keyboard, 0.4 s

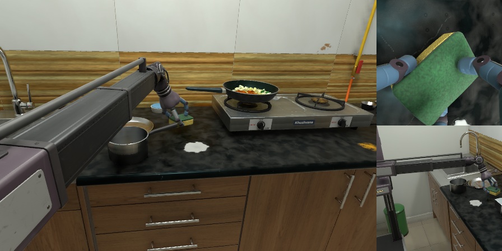R -25 405 973, 41 86 30, 86 -25 -44, 55, tips 0 -37 147, 28 16 146, -32 20 147. Camera 462, 1 41 91, 100 -3 0

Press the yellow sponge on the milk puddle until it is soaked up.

> r5 x15
